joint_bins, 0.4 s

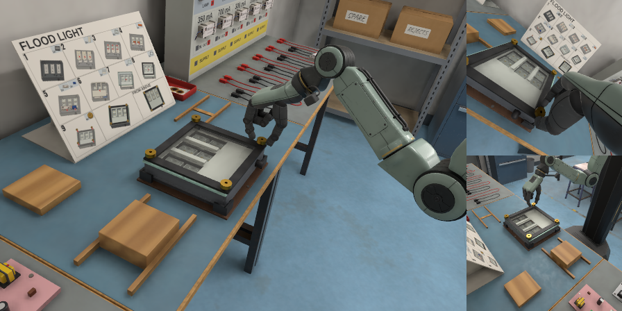R joints 13 6 114 14 -85 -20, 581 -48 85, 0 0 -100, 98 18 0, 16, tips 19 31 149, 20 80 150, 8 52 89, -13 48 80. Torso joints 631. Base. Camera 215 692 576, 42 -71 -57, -80 -58 13

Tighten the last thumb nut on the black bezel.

118 129 126 122 130 136 16 128 129 128 128 128 128 128 128 128 128 128 128 128 128 128 128
